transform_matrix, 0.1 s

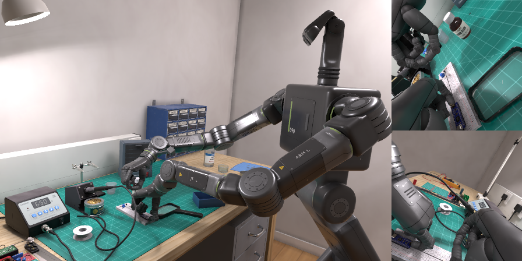R 614 -147 69, 12 42 -90, 74 57 36, 0, tips 18 39 106, 20 51 108, 7 44 69, -10 41 61, -21 40 55. L 566 -62 6, 16 14 -98, -66 76 0, 26, tips 16 -17 107, 17 -73 107, 6 -44 74, -10 -40 66, -21 -39 60. Camera 574 897 502, -17 -97 -18, -99 16 7
right matrix: -0.663 0.739 0.120 0.614 0.709 0.569 0.417 -0.147 0.240 0.361 -0.901 0.069; gripper: 0.000; thumb: 0.018 0.039 0.106; index: 0.020 0.051 0.108; middle: 0.007 0.044 0.069; ring: -0.010 0.041 0.061; little: -0.021 0.040 0.055
left matrix: -0.738 -0.656 0.161 0.566 -0.641 0.755 0.136 -0.062 -0.210 -0.003 -0.978 0.006; gripper: 0.026; thumb: 0.016 -0.017 0.107; index: 0.017 -0.073 0.107; middle: 0.006 -0.044 0.074; ring: -0.010 -0.040 0.066; little: -0.021 -0.039 0.060

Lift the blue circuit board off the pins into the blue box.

right matrix: -0.663 0.739 0.120 0.614 0.709 0.569 0.416 -0.147 0.239 0.360 -0.902 0.069; thumb: 0.018 0.041 0.105; index: 0.020 0.050 0.107; ring: -0.010 0.041 0.062; little: -0.021 0.040 0.056
left matrix: -0.738 -0.656 0.158 0.565 -0.641 0.755 0.139 -0.061 -0.210 0.001 -0.978 0.005; gripper: 0.010; thumb: 0.016 -0.023 0.106; index: 0.017 -0.070 0.106; middle: 0.006 -0.044 0.071; ring: -0.010 -0.040 0.063; little: -0.020 -0.039 0.057
